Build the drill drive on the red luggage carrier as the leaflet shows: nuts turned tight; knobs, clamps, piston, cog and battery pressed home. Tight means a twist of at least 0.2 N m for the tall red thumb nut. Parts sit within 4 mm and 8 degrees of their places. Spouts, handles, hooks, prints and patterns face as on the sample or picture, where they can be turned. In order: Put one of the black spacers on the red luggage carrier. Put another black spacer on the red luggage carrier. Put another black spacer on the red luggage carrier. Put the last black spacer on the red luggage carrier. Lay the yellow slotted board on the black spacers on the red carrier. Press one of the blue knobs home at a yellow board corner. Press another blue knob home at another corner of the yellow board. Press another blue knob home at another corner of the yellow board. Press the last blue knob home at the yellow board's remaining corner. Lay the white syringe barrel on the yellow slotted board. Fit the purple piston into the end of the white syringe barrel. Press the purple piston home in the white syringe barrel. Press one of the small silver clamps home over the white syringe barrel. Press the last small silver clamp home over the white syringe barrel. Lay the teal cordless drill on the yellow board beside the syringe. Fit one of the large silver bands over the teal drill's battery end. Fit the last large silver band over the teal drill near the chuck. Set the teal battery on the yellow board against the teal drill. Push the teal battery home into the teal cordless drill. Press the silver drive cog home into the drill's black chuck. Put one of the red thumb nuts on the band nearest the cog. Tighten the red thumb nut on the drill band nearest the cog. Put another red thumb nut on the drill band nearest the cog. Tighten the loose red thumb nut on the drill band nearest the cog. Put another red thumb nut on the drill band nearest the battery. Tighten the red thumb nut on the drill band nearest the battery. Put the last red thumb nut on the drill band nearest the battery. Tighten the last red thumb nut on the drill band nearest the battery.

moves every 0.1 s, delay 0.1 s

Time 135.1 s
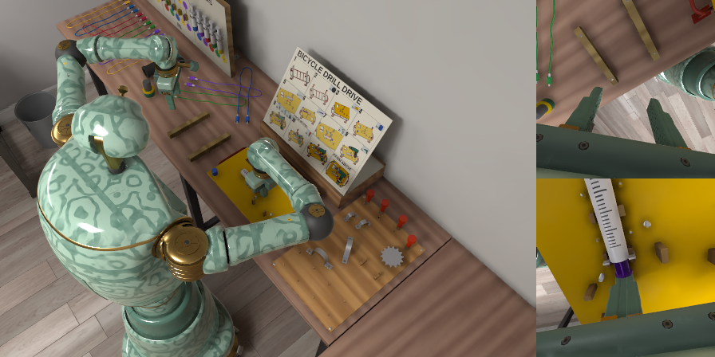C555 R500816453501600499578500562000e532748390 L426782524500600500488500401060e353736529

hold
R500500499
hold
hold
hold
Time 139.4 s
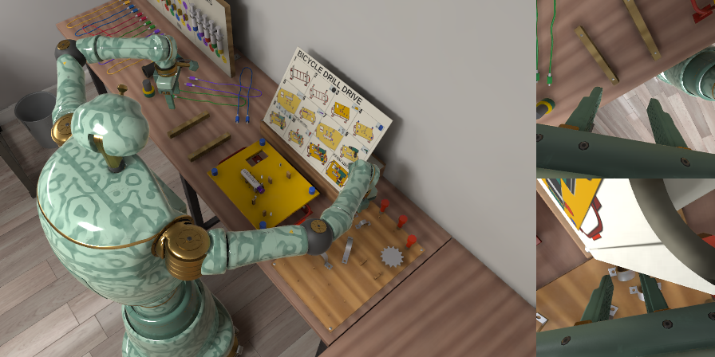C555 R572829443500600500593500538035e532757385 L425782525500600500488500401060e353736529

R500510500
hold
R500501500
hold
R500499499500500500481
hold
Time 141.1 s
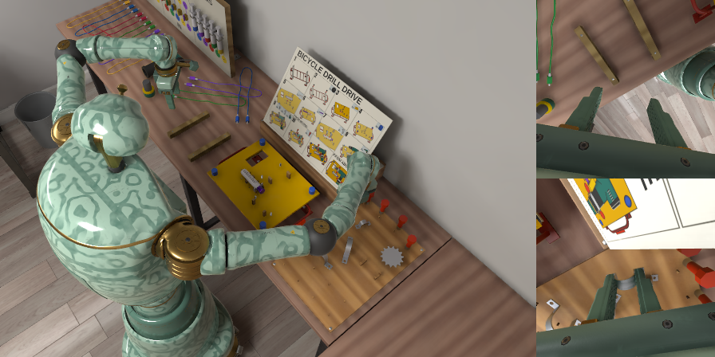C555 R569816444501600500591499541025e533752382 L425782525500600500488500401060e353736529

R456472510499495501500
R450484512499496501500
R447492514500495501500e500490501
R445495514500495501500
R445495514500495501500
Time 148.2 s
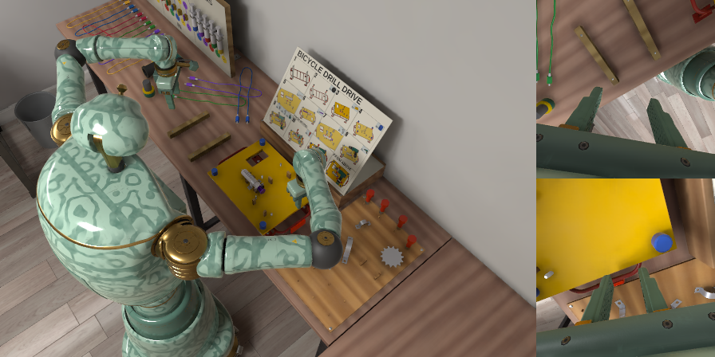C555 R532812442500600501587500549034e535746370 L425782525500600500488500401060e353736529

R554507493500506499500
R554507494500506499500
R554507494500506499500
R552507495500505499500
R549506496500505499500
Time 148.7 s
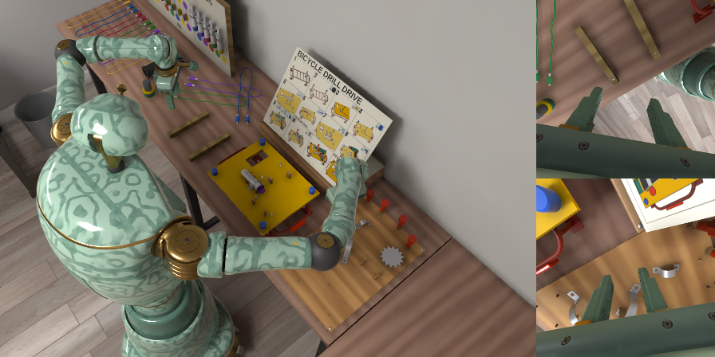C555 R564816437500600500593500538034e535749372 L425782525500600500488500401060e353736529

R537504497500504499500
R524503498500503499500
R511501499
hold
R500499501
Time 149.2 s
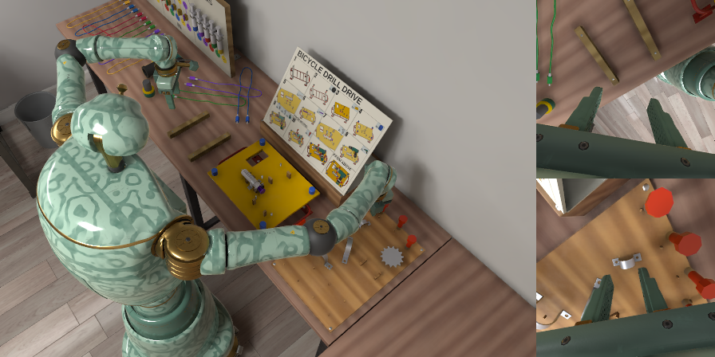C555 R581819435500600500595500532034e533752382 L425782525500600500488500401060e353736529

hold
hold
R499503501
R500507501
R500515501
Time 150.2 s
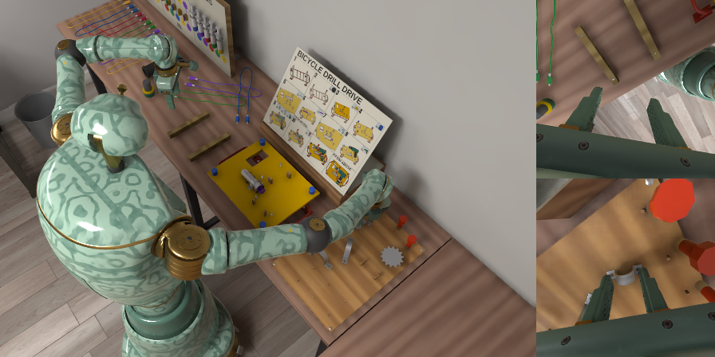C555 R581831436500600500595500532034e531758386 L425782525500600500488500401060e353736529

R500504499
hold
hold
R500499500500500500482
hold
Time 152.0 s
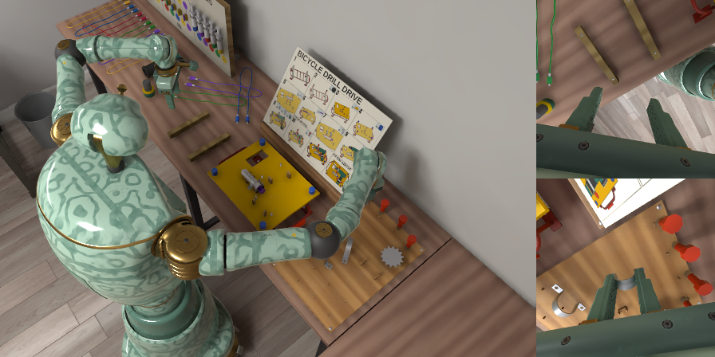C555 R571808440501600501592498538026e535746376 L425782525500600500488500401060e353736529

R447495519499495501500e500492504
R446496520500495501500
R446496520500495501500
R447496520500495501500
R447497520500495501500
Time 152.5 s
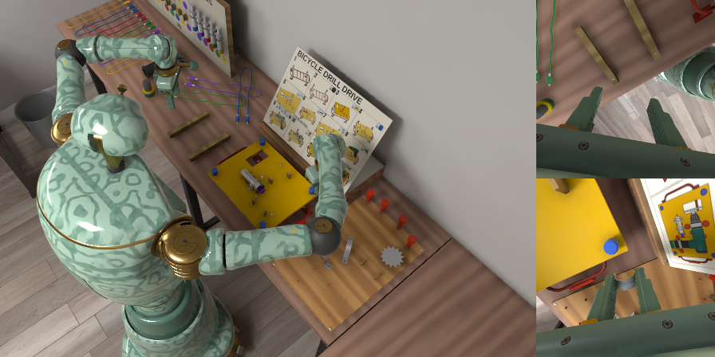C555 R543804450501600500589499546026e535743378 L425782525500600500488500401060e353736529

R448497519500495500500
R448496519500495500500
R447496519500495501500
R448497519500495501500
R447497520500495500500
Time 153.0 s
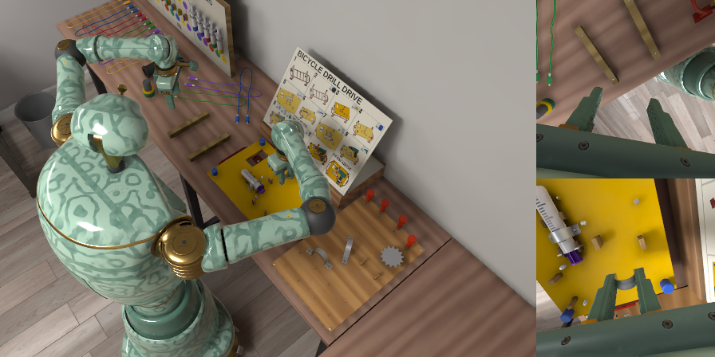C555 R515803461501600500584499554026e532740391 L425782525500600500488500401060e353736529

R448498519500495500500
R450502518500495501500
R454508517500495501500
R471514511
R487516505
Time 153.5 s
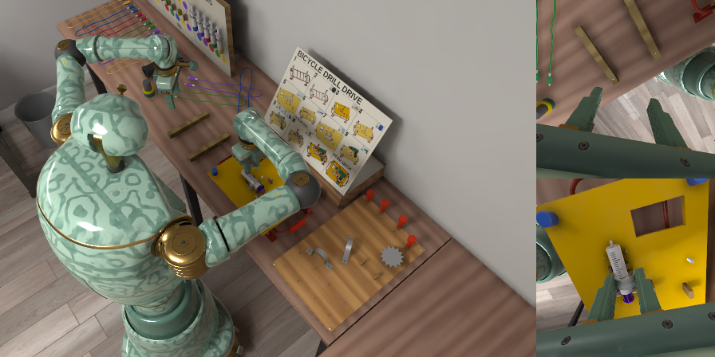C555 R488804471501600499579500562026e523739409 L425782525500600500488500401060e353736529

R497511501
hold
hold
hold
R500499498
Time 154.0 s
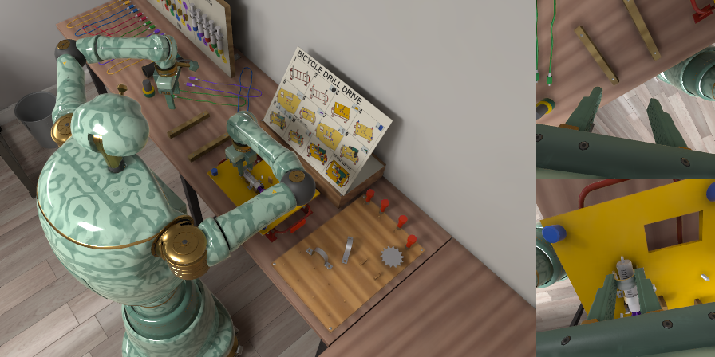C555 R484808473501600500578500562026e521742411 L425782525500600500488500401060e353736529

hold
R501501498
R500504498
R500505499
R500505500
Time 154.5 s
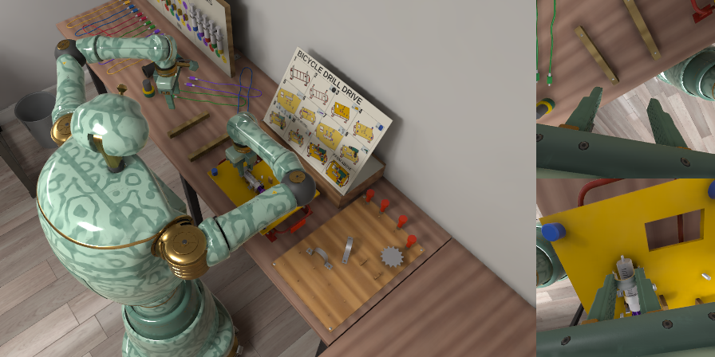C555 R484809472501600500578500562026e522743411 L425782525500600500488500401060e353736529

R500505500
R500506499
R500506499
R500505500
R500505500
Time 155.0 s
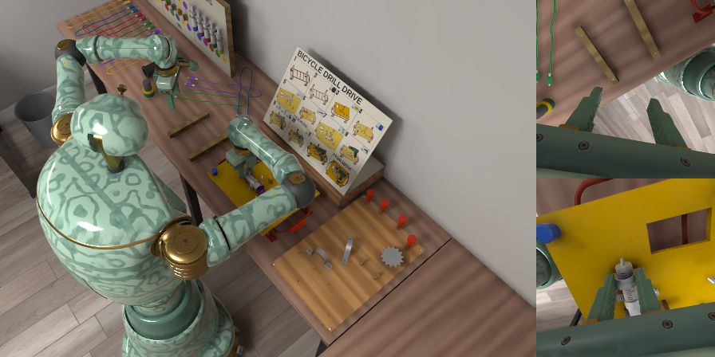C555 R485812472500600500578500562026e522745411 L425782525500600500488500401060e353736529

R499505499
R499505499
R500505499
R500507499
hold
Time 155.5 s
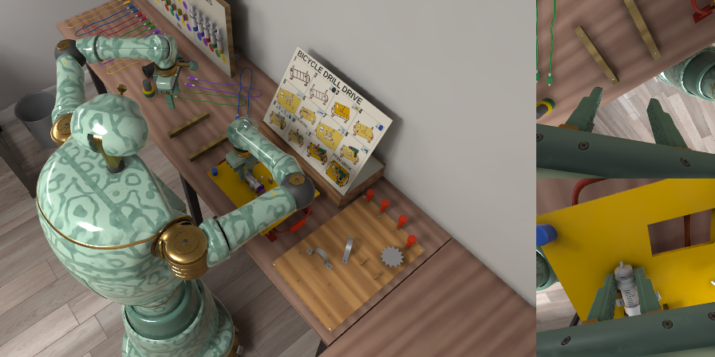C555 R485814472501600500578499562026e522746411 L425782525500600500488500401060e353736529

R500500500
hold
hold
hold
hold
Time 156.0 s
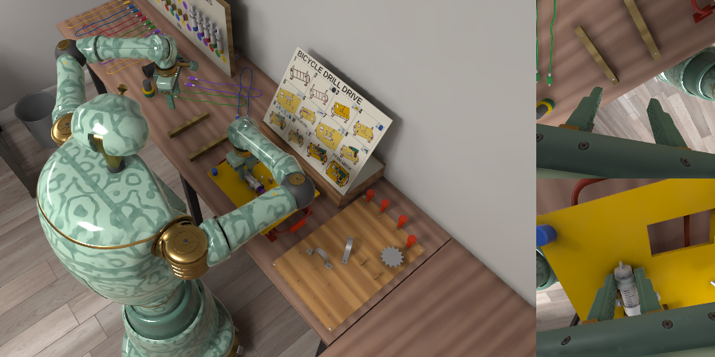C555 R485814472501600500578500562026e521746411 L425782525500600500488500401060e353736529

hold
R500500499500500500510
R500500499500499500506
hold
hold
hold
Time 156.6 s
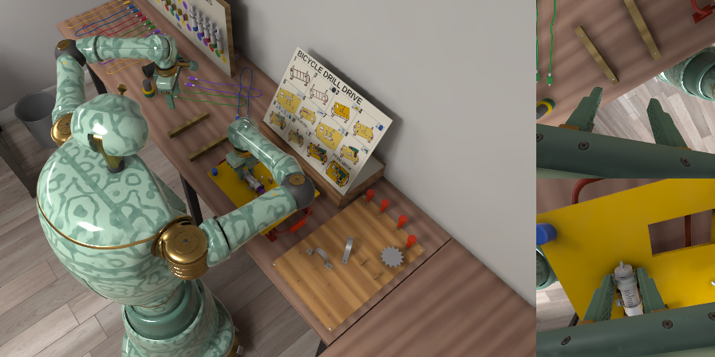C555 R485814472501600500578500563032e522746411 L425782525500600500488500401060e353736529

R500498500
R500497500
hold
R499499499
R499499499500500500485
hold
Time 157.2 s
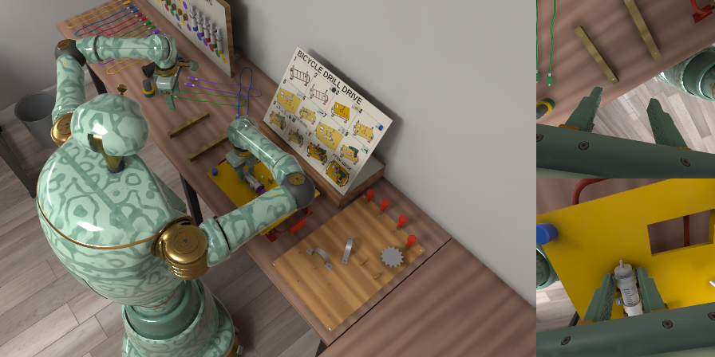C555 R485814472501600500578500563032e522746411 L425782525500600500488500401060e353736529

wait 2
R500500500
R500502500
R500505499
R500508499
R500510499
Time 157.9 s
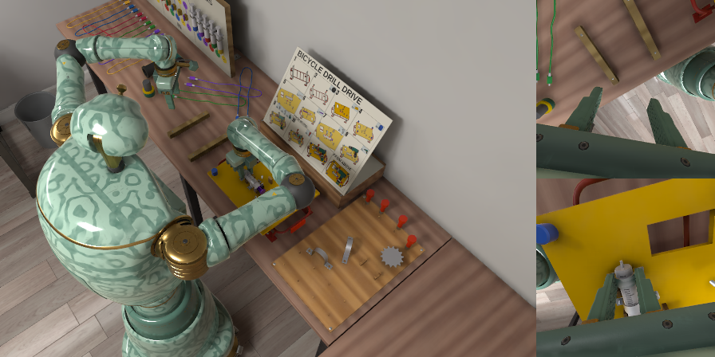C555 R485814472501600500578499563025e522746411 L425782525500600500488500401060e353736529

R500511499
hold
hold
hold
R500505499500500500510
R499501499
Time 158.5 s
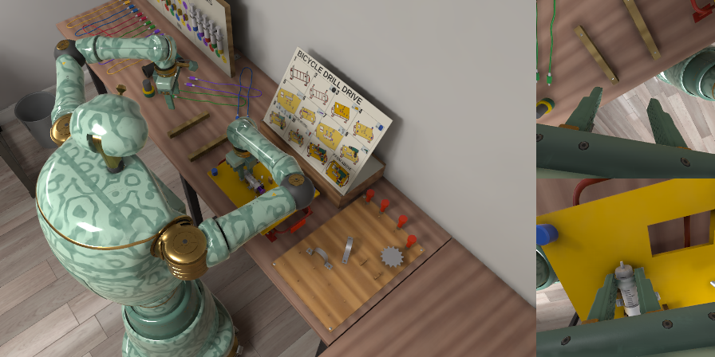C555 R484814472501600500578499563025e521746411 L425782525500600500488500401060e353736529

hold
R499498500
hold
hold
hold
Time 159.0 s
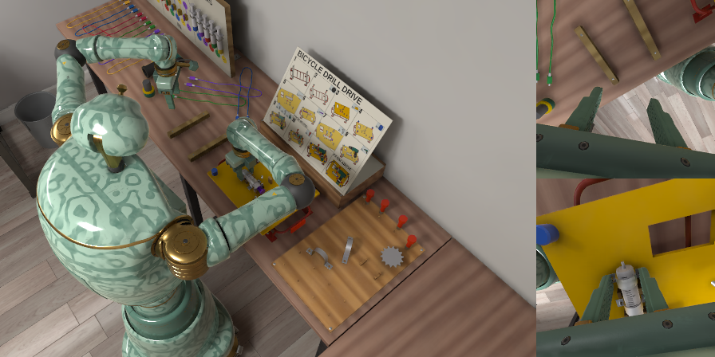C555 R484814472501600500578499563035e522746411 L425782525500600500488500401060e353736529

hold
R500494499 L495501503500498500500
R501486498500501500525 L489504507500496500512
R503475496500502500500 L480508514500492500500
R508467491500503500500 L472511521500489500500
R516465479500507500500 L464513528500486500500
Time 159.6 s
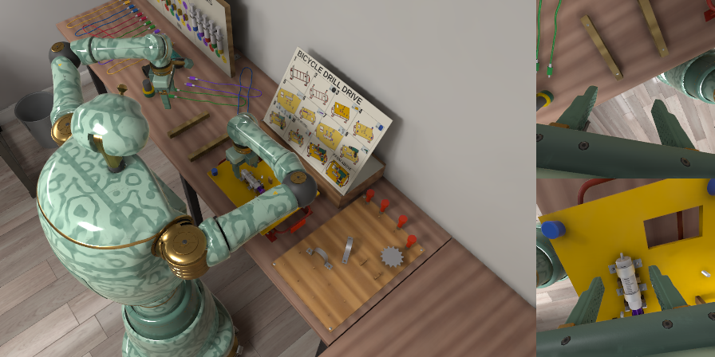C555 R485806471501600500579499561060e522742410 L419785530500600500496500400072e348737528

R525469469500510500500 L460515530500484500500
R532476462499512500500 L458516531500482500500
R534483459499512501500 L458516532501482501500
R534486458499512501500 L458516532501483501500
R535487457499513500500 L458516532500483500500
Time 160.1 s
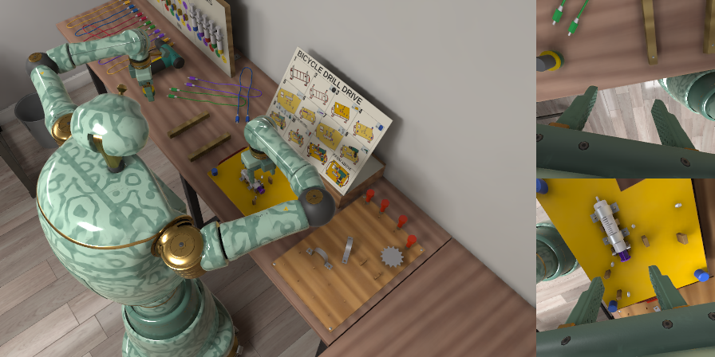C555 R500793453500600501589500545060e531731391 L398793547500600500527499404072e331741520

R535487457499513500500 L457516532500483500500
R535487458499512500500 L457516532501483500500
R535487458499512500500 L459516532501483501500
R535488458499512500500 L458517533500483501500
R531489462499511500500 L459516532501484500500
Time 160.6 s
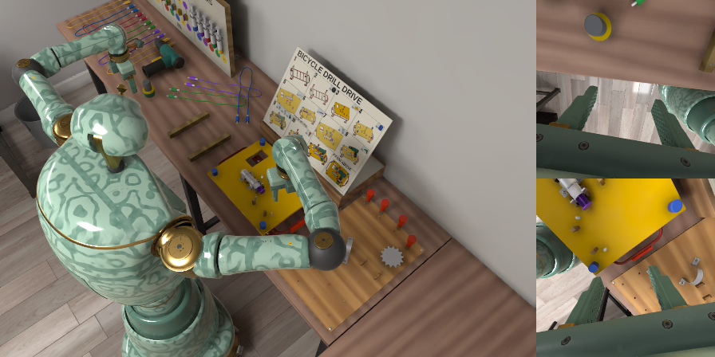C555 R517786433500600501597500526060e534728362 L377801562500600499554499416072e323742514

R527490468499510499500 L459516532501483500500
R519493477499507499500 L458516532501483500500
R512496485500504500500 L459516532501483500500
R506499493 L464515529500485501500
L469512525500487501500
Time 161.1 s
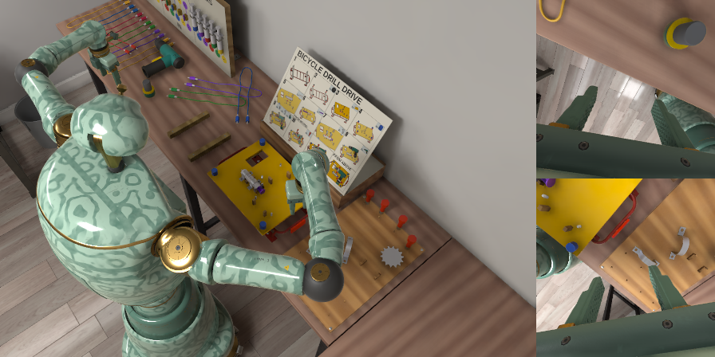C555 R530782418500600501599500511060e531729345 L352811581501600499579499439072e324743515

L478509519501491500500
L487505511501494500500
L495502505
hold
hold
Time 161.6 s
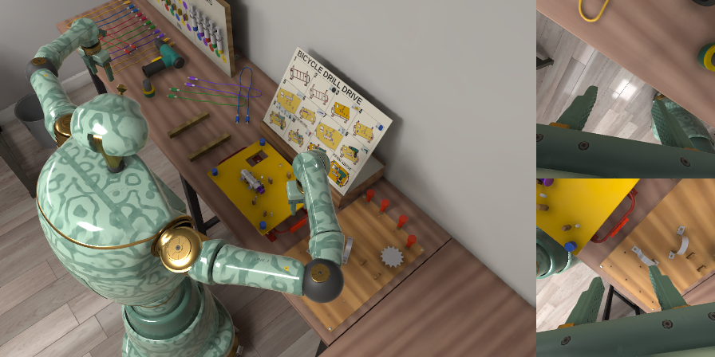C555 R530782418500600501599500511060e531729345 L344815589501600499586499449072e330745519

hold
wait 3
L501499500
hold
hold
hold
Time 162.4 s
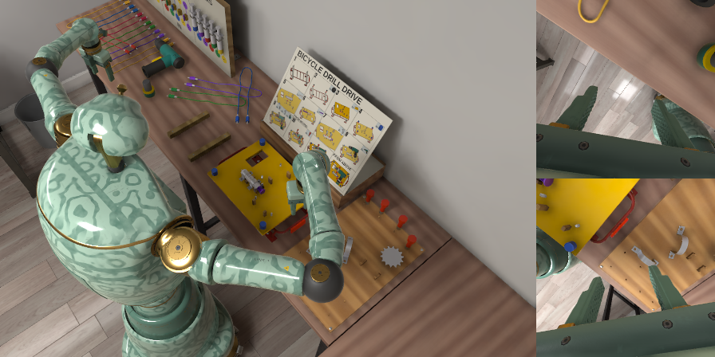C555 R530782418500600501599500511060e531729345 L344815589500600500586499449072e330745519

B500503496
L500500499 B499510484
B499521468
B499531453
B499538443
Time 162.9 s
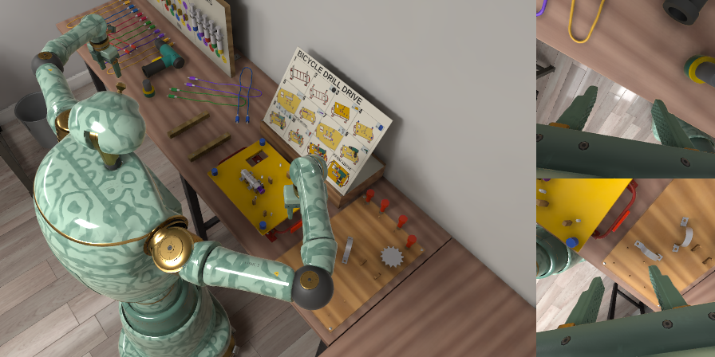C555 R527782413500600501600500504060e525729342 L353814596500600500583500444072e332745525

R499499501 B499542436
B499543435
B499541437
B499535447
B499527459
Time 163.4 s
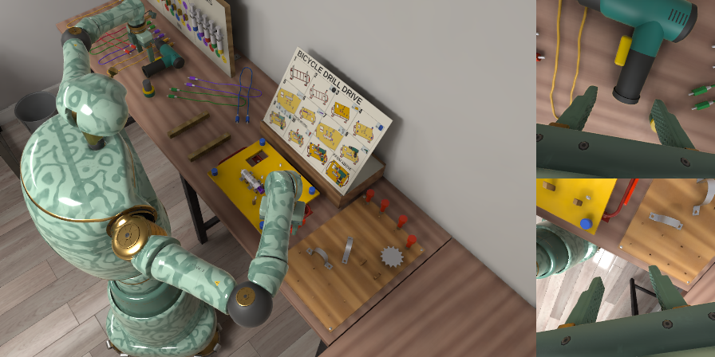C555 R511782402501600500598500481060e494729332 L384815620500600499567499426072e348745555

B499516475
B500506490
hold
hold
hold
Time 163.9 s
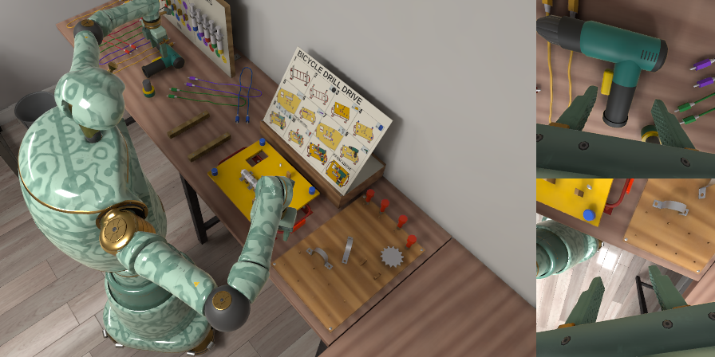C555 R507782399500600500597500475060e482729330 L394815624500600499562499422072e356745564

hold
L499504502
L500510503
L500519506
L499527508
